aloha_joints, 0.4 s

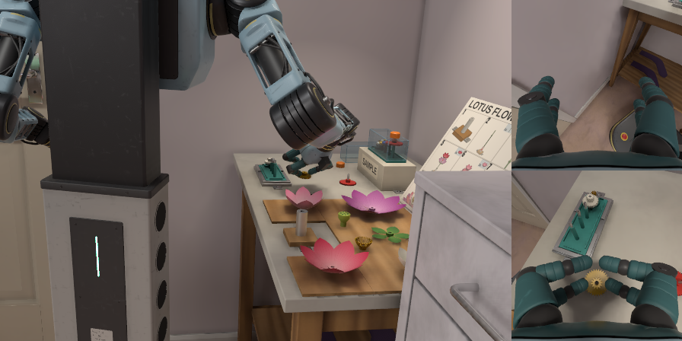R joints -50 25 30 122 77 -55 28, 315 -338 829, 56 42 -71, 60 -80 0, 6, tips 19 -12 106, 19 10 105, -19 19 109, -19 -19 109. L joints -47 -2 20 125 67 -54 14, 314 230 807, 67 -47 -57, -57 -82 0, 112, tips 19 66 131, 19 -66 131, -19 -66 131, -19 66 131. Torso joints 734. Base. Camera -1006 -428 1218, 95 15 -29, 17 -99 4
[-0.817, -0.039, 0.353, 2.177, 1.174, -0.939, 0.241, 1.00, 0.019, 0.066, 0.131, 0.019, -0.066, 0.131, -0.019, -0.066, 0.131, -0.019, 0.066, 0.131, -0.873, 0.435, 0.527, 2.133, 1.350, -0.956, 0.497, 0.06, 0.019, -0.012, 0.106, 0.019, 0.010, 0.105, -0.019, 0.019, 0.109, -0.019, -0.019, 0.109, 0.734, 0.000, 0.000, 0.000]

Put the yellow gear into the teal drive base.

[-0.817, -0.039, 0.353, 2.177, 1.174, -0.939, 0.241, 1.00, 0.019, 0.066, 0.131, 0.019, -0.066, 0.131, -0.019, -0.066, 0.131, -0.019, 0.066, 0.131, -0.640, 0.517, 0.318, 2.247, 1.053, -1.005, 0.907, 0.05, 0.019, -0.013, 0.107, 0.019, 0.010, 0.105, -0.019, 0.010, 0.104, -0.019, -0.011, 0.104, 0.734, 0.000, 0.000, 0.000]
